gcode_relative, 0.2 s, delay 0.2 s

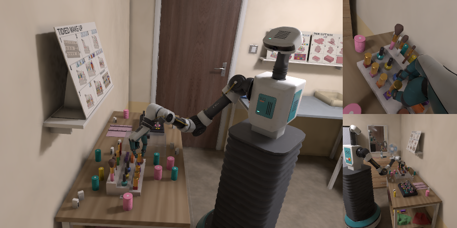R 572 -351 115, 9 24 -97, 97 -24 3, 8, tips 15 30 125, 15 60 126, 6 45 65, -10 42 57, -22 41 52. Base. Camera 1194 416 751, -67 -63 -39, -70 71 8

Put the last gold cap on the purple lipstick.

G91 G1 X0.1 Y0.4 Z0.1 A0.0 B0.0 C0.0 S0.0
